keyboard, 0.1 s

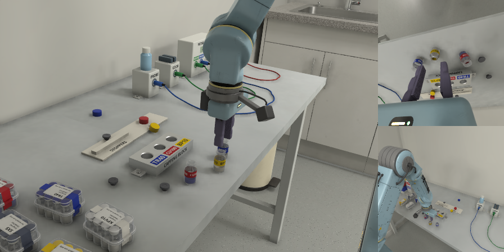R 84 343 684, 1 100 -1, -49 0 -87, 32. Camera 424, 3 42 91, 100 -6 0

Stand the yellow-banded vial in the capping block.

> f10 w1
